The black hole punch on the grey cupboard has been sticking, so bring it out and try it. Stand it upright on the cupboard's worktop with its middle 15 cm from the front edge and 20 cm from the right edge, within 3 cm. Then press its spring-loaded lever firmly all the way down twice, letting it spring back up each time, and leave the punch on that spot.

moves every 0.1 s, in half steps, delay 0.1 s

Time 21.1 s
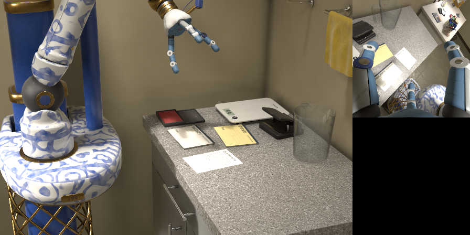C523 R514623666551562441427496432142t500418647i571541647m429541647e443561636

hold
R504502500506502498500t500506500i495497500m505497500
R512506502513506495500t500512500i490494500m510494500
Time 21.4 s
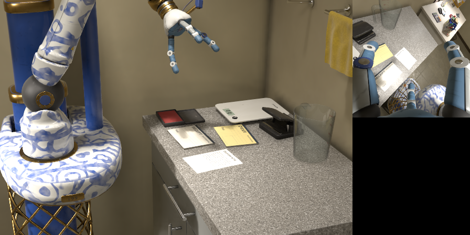C523 R514623666551563441427496432142t500418647i570541647m430541647e443561636

R523512503526514489500t500511500i490494500m510494500
R535518505540520486500t500509499i491495499m509495499
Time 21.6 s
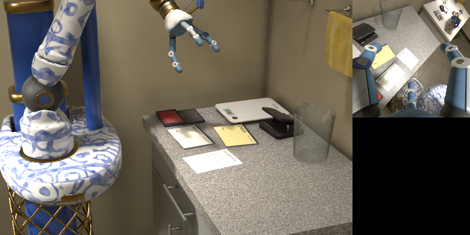C523 R515624667551565444425502434129t500427647i563536647m437536647e443561635

R544522506545524483500t500506500i491495500m509495500
R544524508548526484500t500505500i490495500m510495500
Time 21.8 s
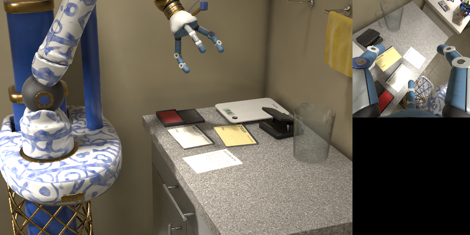C523 R520626668551570450421516441117t500433647i557533647m443533647e444561634

R547526509548528486500t500506500i490494500m510494500
R546526507548530486500t500507500i490494500m510494500
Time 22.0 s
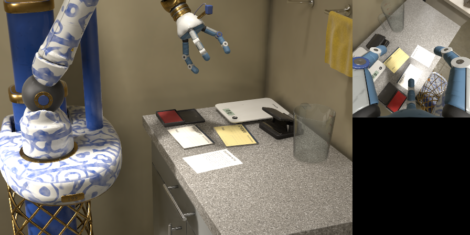C523 R524629669550575457417530454106t500436647i551530647m449530647e446561633

R546528507548530486500t500508500i490494500m510494500
R547528509549530488500t500508500i490494500m510494500
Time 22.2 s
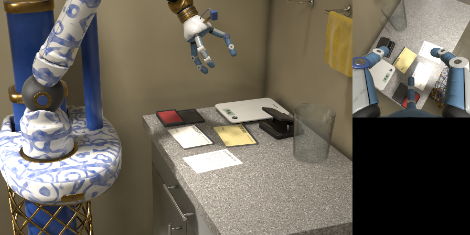C523 R529632670550579465414541469093t500441647i545526647m455526647e448562631

R549528508548532491500t500508500i496498500m504498500
R551530507548532491500t500508500i496498500m504498500
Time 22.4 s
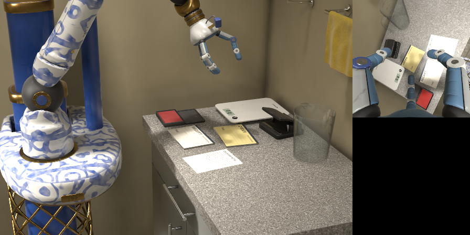C523 R534635671550583474413548487081t500446647i540523647m460523647e449563630

R551534507548532491500t500508500i498499500m502499500
R551536509549532493500t500502500i494497499m506497499
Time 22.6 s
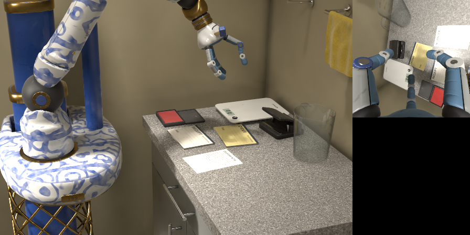C523 R540639672550585483415552506076t500451647i538522647m462522647e452564629

R554540510548532495500t500512498i483490496m517490496
R556542509548532495500t500501500i499499500m501499500
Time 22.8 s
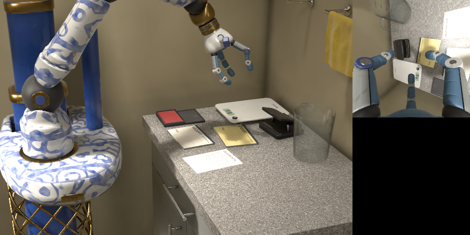C523 R545643673550586492418551525069t500453647i535520646m465520646e455566627

R558548510548532495500t500501500i506503501m495503501
R561556511548532495500t500498501
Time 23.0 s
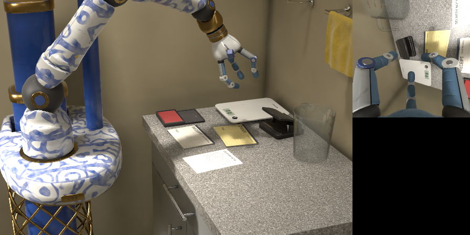C523 R552647675551586500422546543059t500458646i530518646m470518646e459568626

R562568513544530497500
R562574513536524498500m498501500
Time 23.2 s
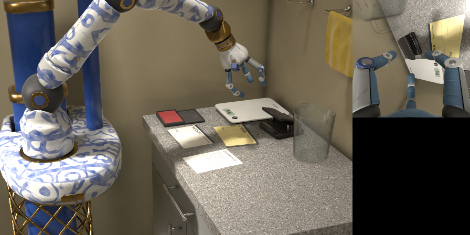C523 R558654676553585509429538559068t500457647i536521647m464521647e463571625

R550566512525516498500
R534550510513508499500
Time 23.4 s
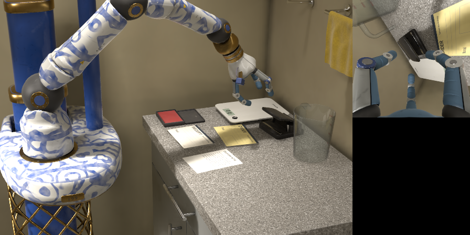C523 R565661678554583514434531569070t500457647i537521647m463521647e469576625

R516530506506502498500
hold
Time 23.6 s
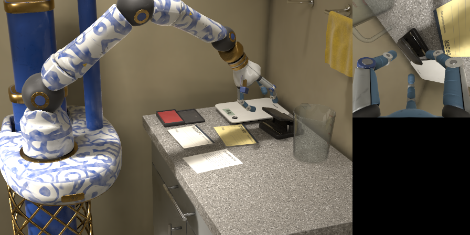C523 R568666679554582516436528572070t500457647i537521647m463521647e473581626

R500502500
hold
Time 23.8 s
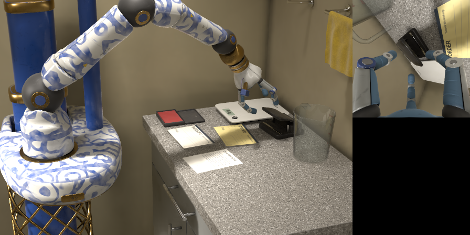C523 R568667679555582517436528572070t500457647i537521647m463521647e473581626

hold
R500502500t500501500i499500500
R502508504501496497500t500505500i495497500m504497500
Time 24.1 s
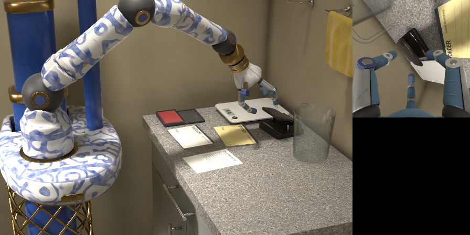C523 R568667679555582517436528572070t500457647i537521647m463521647e473581626

R507516506501492493500t500508500i490494500m507496500
R515526511504486488500t500508500i493496500m507496500
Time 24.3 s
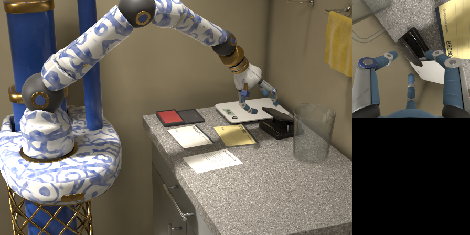C523 R569668679556581518435529570065t500460647i535520647m465520647e473582626

R524536516506484484500t500505499i495497499m505497499
R534540518508484484500t500502500i498499500m502499500
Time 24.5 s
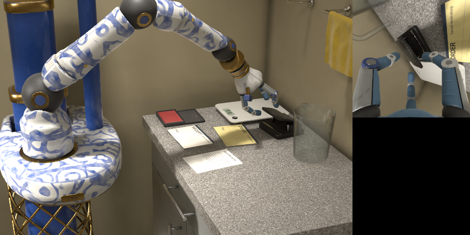C523 R571671681558578522433531567054t500465647i530517647m469518647e475583627

R542536517506488484500t500507500i494497500m505497500
R545528514505492487500t500510500i492495500m509495500
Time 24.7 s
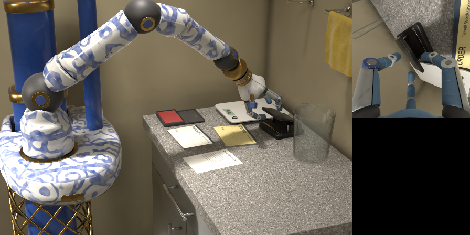C523 R575675683561574528431533564051t500466647i528516646m471517646e477586628

R542520513504496490500t500503499i496498499m504498499
R536514509t500501500i499499500m501500500
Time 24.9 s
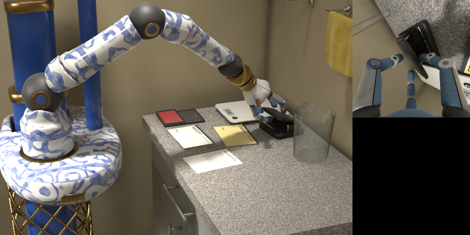C523 R579678684563571530431535563038t500473647i523513646m476514646e480590629

R527510508t500505500i496498500m503498500
R519506505t500511501i491495501m509495501
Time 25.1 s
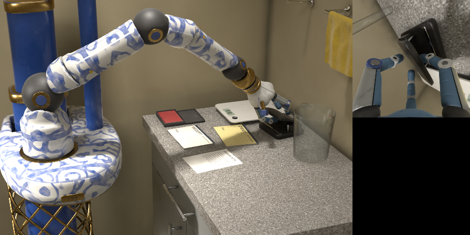C523 R583679686564570531431536563039t500473646i523513646m476514646e482594630

R512504502t500512500i490494500m510494500
R506500500t500505500i495497500m506496500
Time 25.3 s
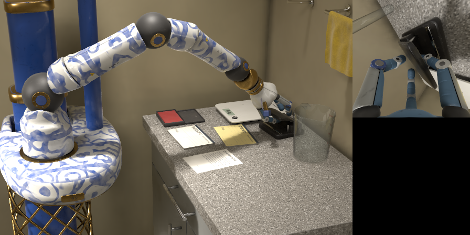C523 R585680686564570531431536563026t500480647i518510647m481511647e483597629

Rt500503500i496498500m505497500
Rt500503499i496498498m503498499
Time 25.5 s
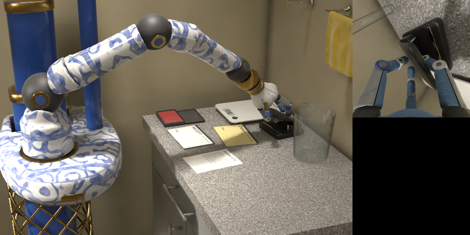C523 R585680686565570531431536563018t500484647i515509647m485509647e484598629

Rt500506497i492495495m507496496
Rt500508496i488493493m510495494
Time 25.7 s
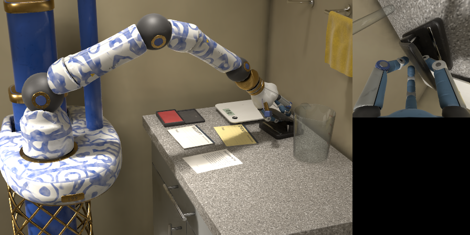C523 R585680686565570531431536563014t500486646i514508647m487507646e484598629

Rt500508496i487492493m509495494
Rt500504498i490494495m504498498
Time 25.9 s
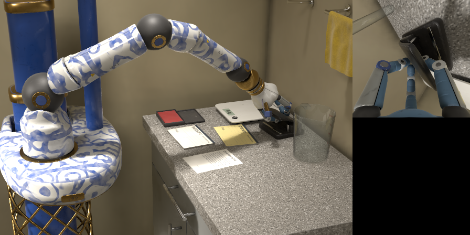C523 R585680686565570531431536563007t500490644i513508646m491504643e484598629

Rt500502499
hold
hold
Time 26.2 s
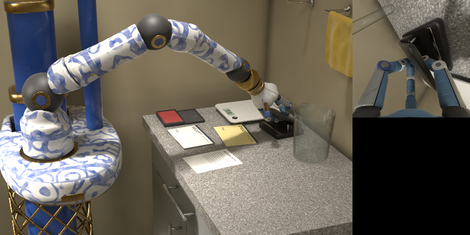C523 R585680686565570531431536563006t500491644i513508646m492503643e484598629

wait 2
R498496501
hold
R497496499
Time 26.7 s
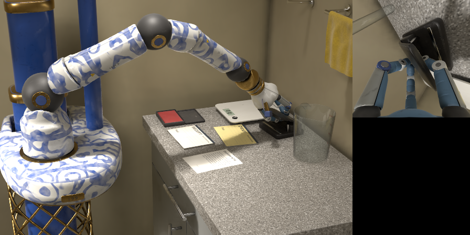C523 R585680686565570531431536563006t500491644i513508646m492503643e484598629

hold
hold
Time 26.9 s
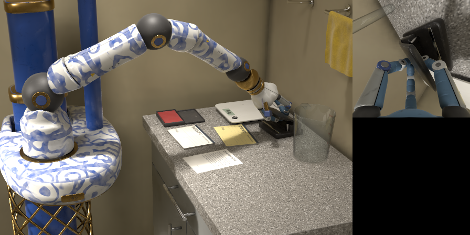C523 R585680686565570531431536563006t500491644i513508646m492503643e484598629

R500486500
R497474499
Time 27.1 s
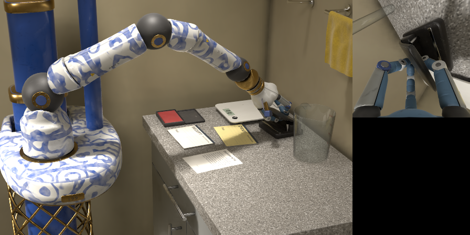C523 R585680686565570531431536563006t500491644i513508646m492503643e484597629

R491454495500498500500i491494495
R481440491500494500500t500503499i490494495m503500499
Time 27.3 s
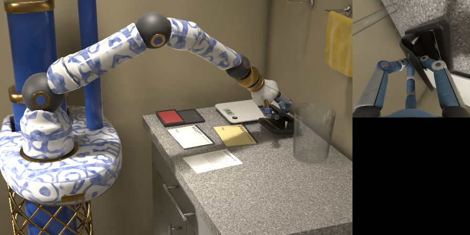C523 R585677686565570531431536563006t500491644i513508646m492503643e483597629

R456440477502486499500t500504498i488493493m504499498
R431452464502480499500t500505497i487492492m506498497
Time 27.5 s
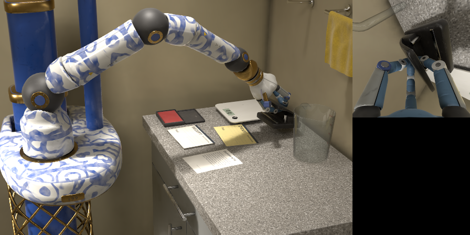C523 R582670685564570532430536561005t500491644i513508646m493503643e482593625

R413468452500476500500
R405484449500478500500t500505498i486491493
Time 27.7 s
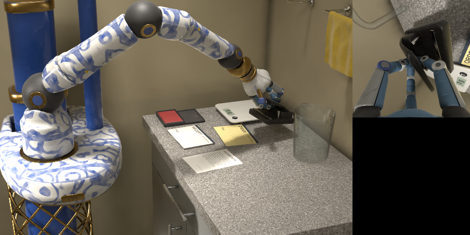C523 R574666680562569537425536556005t500491644i512508646m493503642e478587618

R406492442500480500500m506498497
R410494434500484500500i486492492
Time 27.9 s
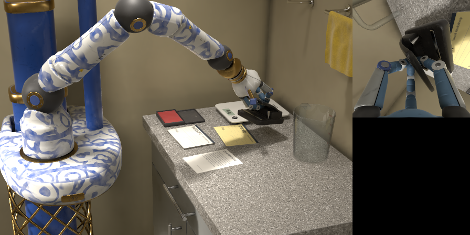C523 R564665675559569542422536550004t500491644i512508646m493503642e472581610

R422496422501490502500
R433498413501494502500
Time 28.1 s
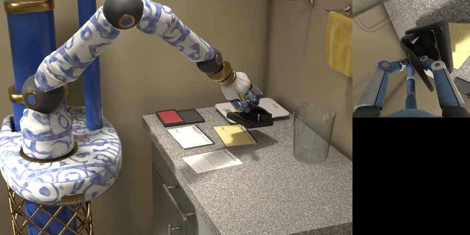C523 R555665667557569544419537546004t500492644i512508647m493503643e467576602

R451498403501500502500i487491492
R469500396501504502500
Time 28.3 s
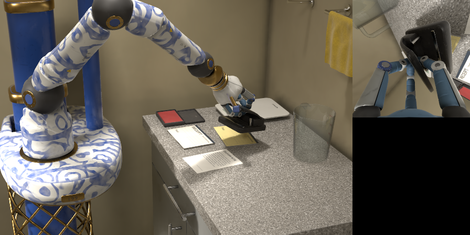C523 R549665658556569545419536546004t500492644i512508647m493503643e461574594

R488502392500510500500
R501502389502514499500
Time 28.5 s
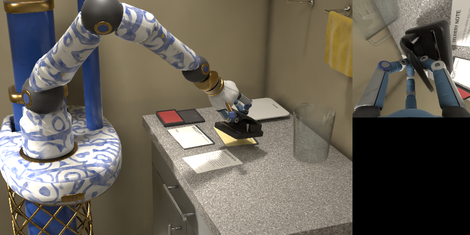C523 R547665647557570544420536548004t500492644i512508647m493502643e456575585

R509502392500516500500
R517504391501518502500
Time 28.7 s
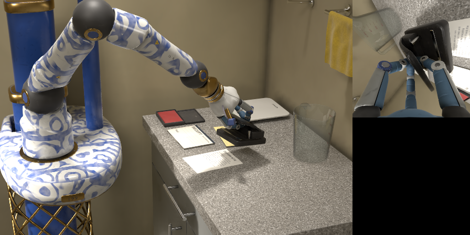C523 R547665635560569541423536552004t500491644i512508647m493502643e452576577

R523506393500520500500
R525508394500522500500
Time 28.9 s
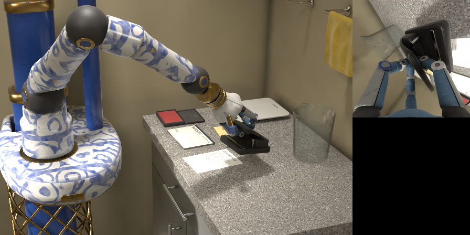C523 R549666624562570537426536557004t500491644i512508647m493502643e449579571

R527510398500522500500
R526514402500522500500
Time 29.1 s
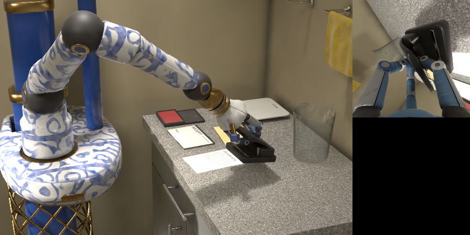C523 R552667613565570532431536563004t500491644i512508647m493502642e447581567

R522520408500520500500
R515524422500516500500
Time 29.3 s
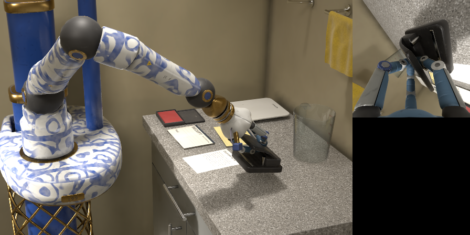C523 R555669603567569527436536568004t500491644i512507647m493502642e447584565

R502532438498512501500
R490536456498508501500
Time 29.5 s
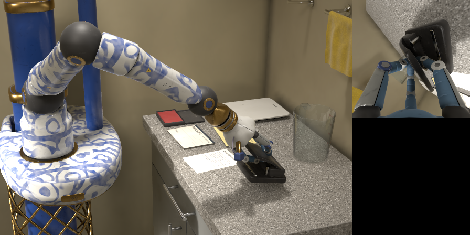C523 R557672595568570524439535571004t500491644i512507647m493502642e447586562

R481532475
R477526486500502500500
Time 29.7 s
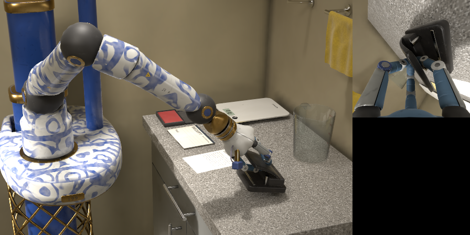C523 R555676591568570522441536572004t500491644i512507647m493502642e447587562

R480516493
R488508496
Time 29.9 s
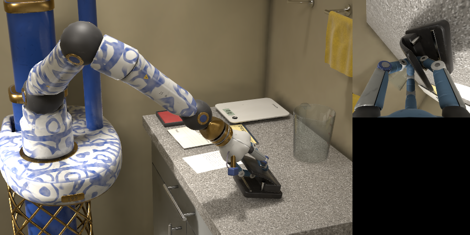C523 R553679589568570521441536573004t500491644i512507647m493502642e447586562

R493504499
hold
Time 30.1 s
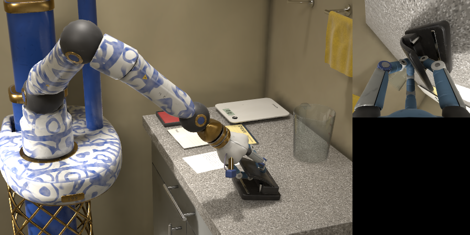C523 R552680589569570521441536573004t500491644i512508647m493502642e447585563

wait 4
R501500502
hold
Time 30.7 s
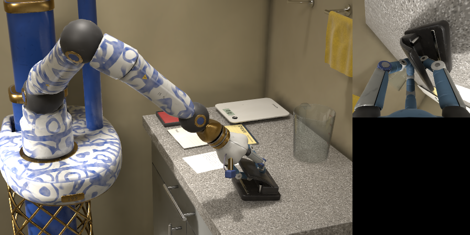C523 R552680589568570521441536573004t500491644i512508647m493502642e447585563

hold
hold
